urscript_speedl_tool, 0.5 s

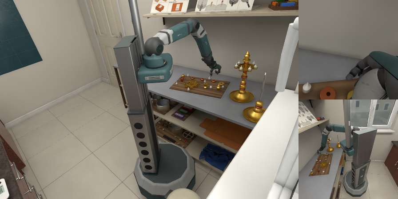R 480 764 1485, -8 95 30, 96 0 28, 30, tips 15 15 124, 15 78 125, 6 43 74. Base. Camera 865, -8 53 84, 99 15 0

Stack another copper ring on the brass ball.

speedl(in_tool([0.009, 0.016, 0.060, 0.01, 0.00, -0.02]), a=5)
rq_move(175)
set_thumb([0.000, 0.000, 0.000])
set_index([0.000, 0.000, 0.000])
set_middle([0.000, 0.000, 0.000])
set_base([0.000, 0.000, 0.000])
